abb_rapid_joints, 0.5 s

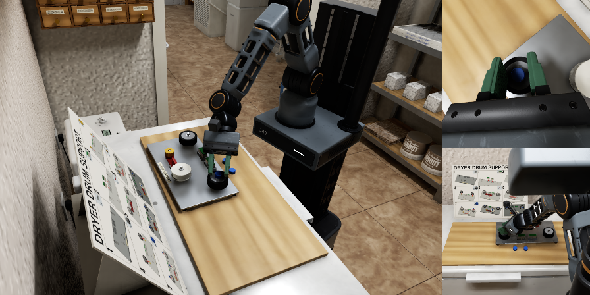R joints -3 25 116 96 30 55, 570 124 83, 56 53 -64, 69 -73 0, 31. Torso joints 458. Camera 1056 629 657, -57 -59 -58, -74 67 6
MoveAbsJ [-3.5,25.0,115.7,95.6,29.9,55.4], vmax, fine, tool0;
g_MoveTo 30.9;
Set_torso [458.3];

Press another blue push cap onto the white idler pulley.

MoveAbsJ [-1.9,21.2,117.6,89.0,33.1,57.5], vmax, fine, tool0;
g_MoveTo 24.9;
